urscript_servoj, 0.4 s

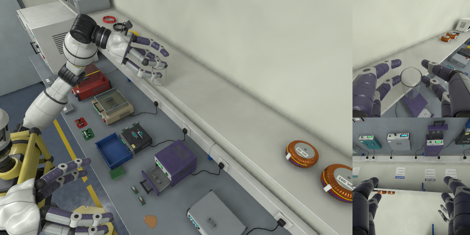R joints 132 58 -60 114 -84 97 131, 539 -363 683, 84 23 -50, -30 95 -8, 202, tips 29 -117 235, 29 116 235, -29 116 235, -29 -116 235. L joints 129 13 -64 56 -108 83 -62, 877 98 837, 86 -27 -44, -30 -96 0, 61, tips 29 44 234, 29 -43 235, -29 -45 235, -29 45 235. Torso joints 569. Camera 733 -704 1350, 18 66 -73, 97 -26 0
servoj([2.3108, 1.0198, -1.0452, 1.9835, -1.4668, 1.6966, 2.2941]) # right
rq_move(0) # right
set_thumb([0.029, -0.117, 0.235]) # right
set_index([0.029, 0.116, 0.235]) # right
set_middle([-0.029, 0.116, 0.235]) # right
set_ring([-0.029, -0.116, 0.235]) # right
servoj([2.2432, 0.2320, -1.1129, 0.9707, -1.8877, 1.4490, -1.0821]) # left
rq_move(177) # left
set_thumb([0.029, 0.044, 0.234]) # left
set_index([0.029, -0.043, 0.235]) # left
set_middle([-0.029, -0.045, 0.235]) # left
set_ring([-0.029, 0.045, 0.235]) # left
set_torso([0.569])

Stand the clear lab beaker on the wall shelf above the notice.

servoj([2.3101, 1.0208, -1.0437, 1.9840, -1.4651, 1.6942, 2.2932]) # right
servoj([2.2100, 0.1056, -1.1442, 0.7202, -1.9271, 1.2916, -1.1950]) # left
set_thumb([0.029, 0.044, 0.235]) # left
set_index([0.029, -0.044, 0.235]) # left
set_middle([-0.029, -0.025, 0.230]) # left
set_ring([-0.029, 0.025, 0.230]) # left
